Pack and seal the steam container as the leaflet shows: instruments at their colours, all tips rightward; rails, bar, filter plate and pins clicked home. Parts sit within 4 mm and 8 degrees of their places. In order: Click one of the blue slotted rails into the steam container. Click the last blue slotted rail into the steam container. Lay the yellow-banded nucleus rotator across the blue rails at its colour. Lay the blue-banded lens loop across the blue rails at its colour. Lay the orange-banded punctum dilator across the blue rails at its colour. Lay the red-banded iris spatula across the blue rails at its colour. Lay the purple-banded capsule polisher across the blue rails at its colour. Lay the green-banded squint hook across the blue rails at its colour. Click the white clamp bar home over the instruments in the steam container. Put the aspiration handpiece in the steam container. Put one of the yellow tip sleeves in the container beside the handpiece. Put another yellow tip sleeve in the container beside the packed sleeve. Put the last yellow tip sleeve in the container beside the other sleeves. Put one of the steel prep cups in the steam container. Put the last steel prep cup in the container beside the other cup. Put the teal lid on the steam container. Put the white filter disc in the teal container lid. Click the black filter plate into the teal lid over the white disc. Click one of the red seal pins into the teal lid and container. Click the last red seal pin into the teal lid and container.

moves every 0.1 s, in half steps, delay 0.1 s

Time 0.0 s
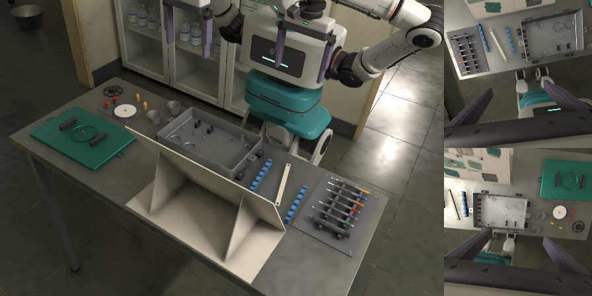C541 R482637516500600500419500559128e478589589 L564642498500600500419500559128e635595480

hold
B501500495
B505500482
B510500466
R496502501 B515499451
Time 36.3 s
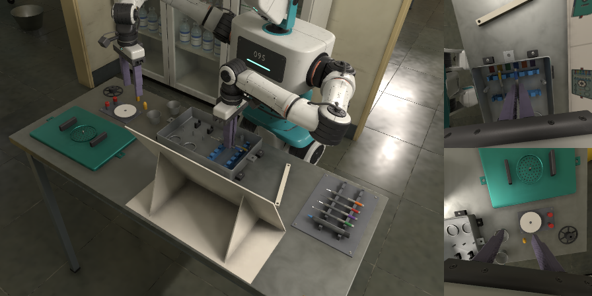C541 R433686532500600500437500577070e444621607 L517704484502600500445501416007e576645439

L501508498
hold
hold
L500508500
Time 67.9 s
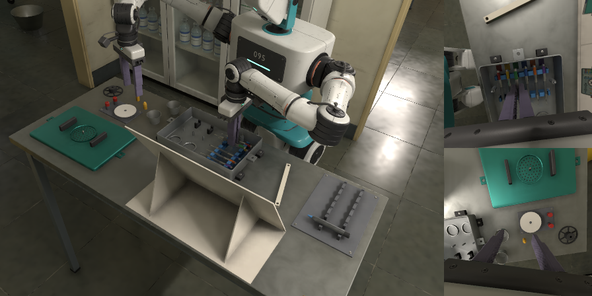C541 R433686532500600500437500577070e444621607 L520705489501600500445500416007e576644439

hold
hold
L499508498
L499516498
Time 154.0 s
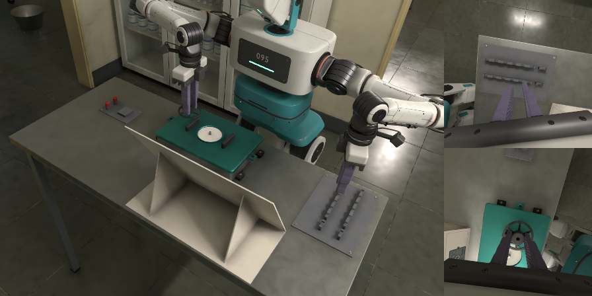C541 R486690509499600501550500587031e442624572 L593691431500600500473500404023e659647460

R579524437499512498500e546490415
R557530454498508499500
R530534474
R509522489
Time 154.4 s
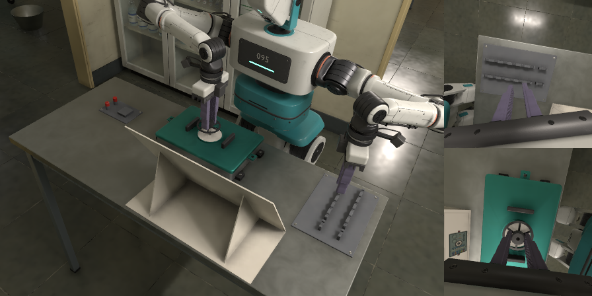C541 R501695498499600501556500583031e451622554 L593692431500600500473500404023e659647460

R503508497499500498500
hold
hold
R499502498500496500500
R499508498500490500500
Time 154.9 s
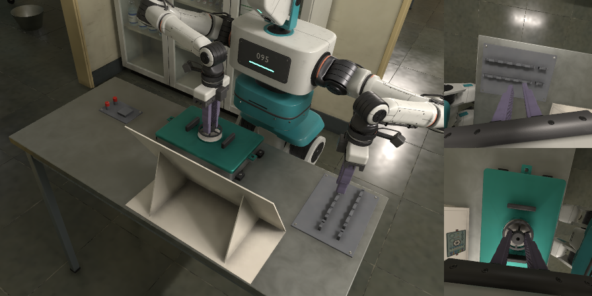C541 R502697497500600500556500583031e451623552 L593691431500600500473500404023e659647460

R500520500
R500530500
R500532500
R500528500
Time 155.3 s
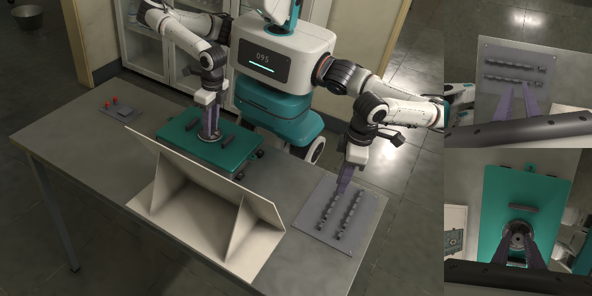C541 R502701497500600500552500585031e451625551 L593691431500600500473500404023e659647460

R500524500
hold
hold
hold
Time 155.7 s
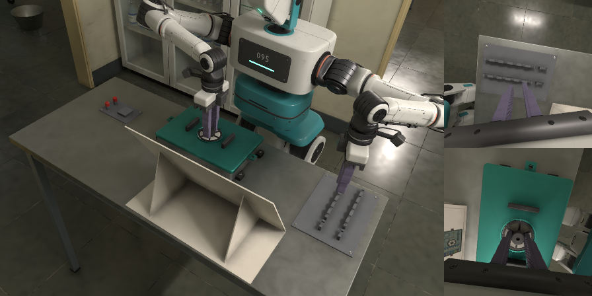C541 R502702497500600500552500585031e451626551 L593691431500600500473500404023e659647460

R500510500
R500498500
R500496500
hold
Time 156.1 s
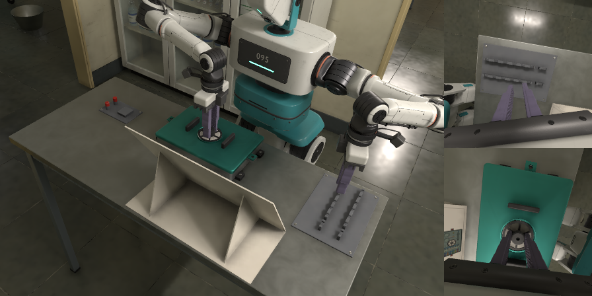C541 R502702497500600500552500585031e451626551 L593692431500600500473500404023e659647460

hold
hold
R500496500500500500511
hold
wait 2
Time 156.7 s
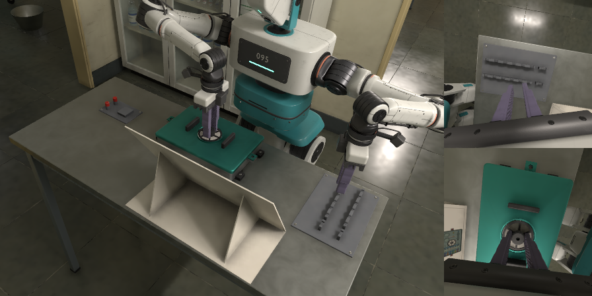C541 R502701497500600500552500585039e451626551 L593691431500600500473500404023e659647460

R500498500
R500484500
R497464503500500500490
R478442511
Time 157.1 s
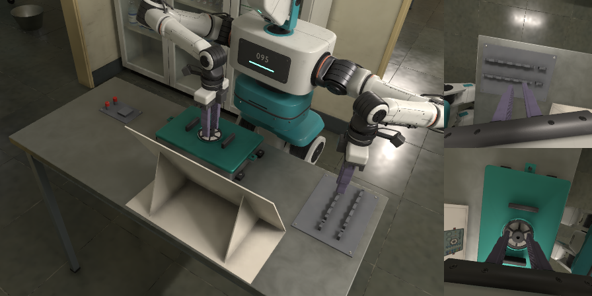C541 R501698497500600500552500585042e451625552 L593691431500600500473500404023e659647460

R454434522e485474546
R430448531e473484564
R414470540
R405488545
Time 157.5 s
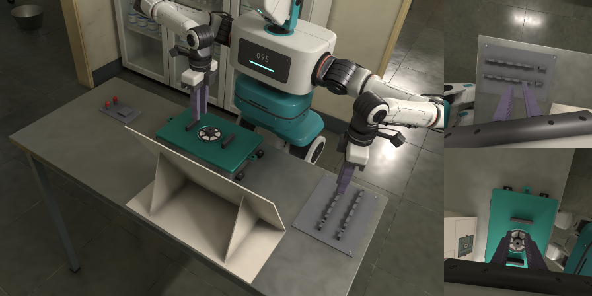C541 R490686502500600500552500585032e447621562 L593692431500600500473500404023e659647460

R403496546501502502500
R405500545
R405500545
R403502546e484520572
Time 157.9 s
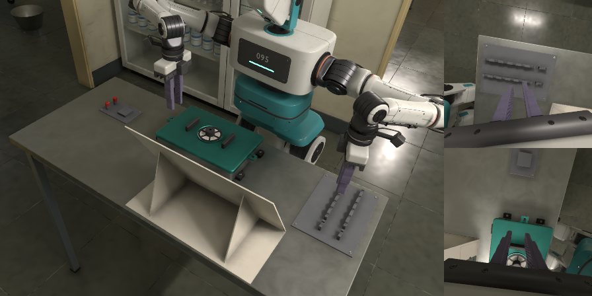C541 R469685513500600499553501585032e440626579 L593691431500600500473500404023e659647460

R403502546e490516565
R404500543502502499500
R404500543
R403500546501502502500
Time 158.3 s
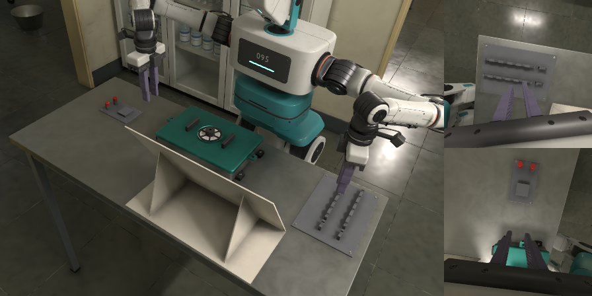C541 R447685523501600500553500585032e437631595 L593691431500600500473500404023e659647460

R403500546
R405502545
R404506543
R406516542e504508526
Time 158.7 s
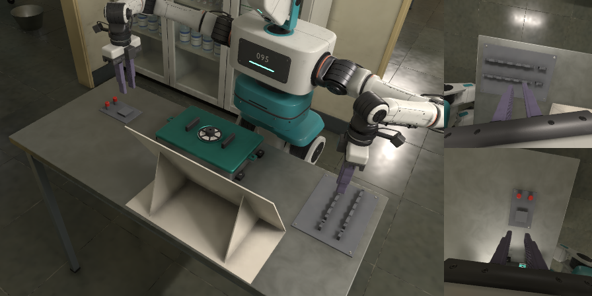C541 R426686533501600500554500584032e436636605 L593691431500600500473500404023e659647460

R412532541501502502500e502510522
R428556532
R449576524
R472568512
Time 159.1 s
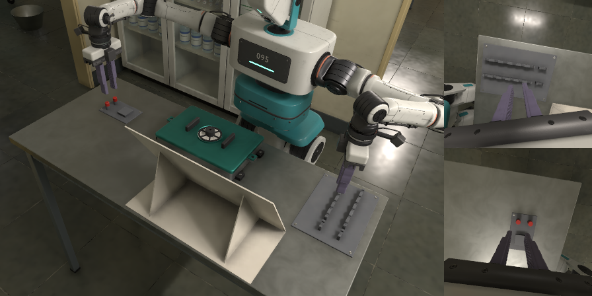C541 R409695542501600500555499584032e437639610 L593691431500600500473500404023e659647460

R490546503
R498524501
hold
hold
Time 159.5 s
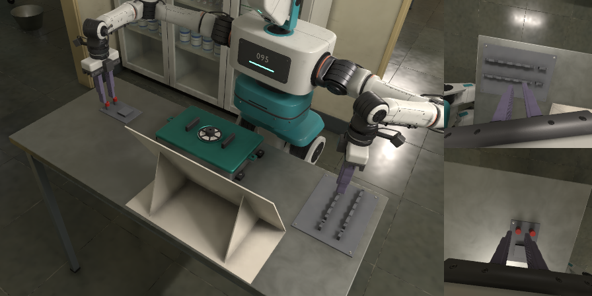C541 R406704543500600500555500584032e436643611 L593691431500600500473500404023e659647460

hold
R500512500
R498526501
R498532501
R500526500500500500468
